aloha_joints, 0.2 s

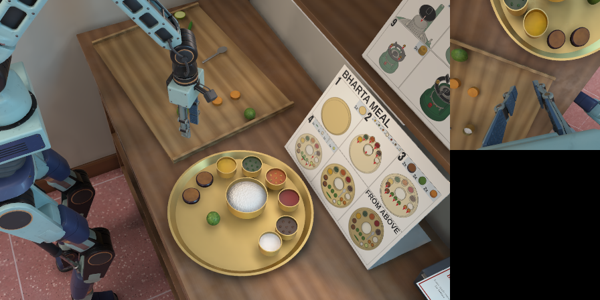R joints 17 36 1 111 0 33 31, 468 -128 79, 0 1 -100, -73 -68 -1, 43. Torso joints 407. Base. Camera 181 -1020 1151, 25 56 -79, 91 -41 -1
[0.305, 0.623, 0.019, 1.944, -0.004, 0.576, 0.538, 0.31, 0.407, 0.000, 0.000, 0.000]

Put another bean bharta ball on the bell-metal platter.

[0.191, 0.615, 0.012, 1.955, 0.018, 0.569, 0.654, 0.31, 0.407, 0.000, 0.000, 0.000]
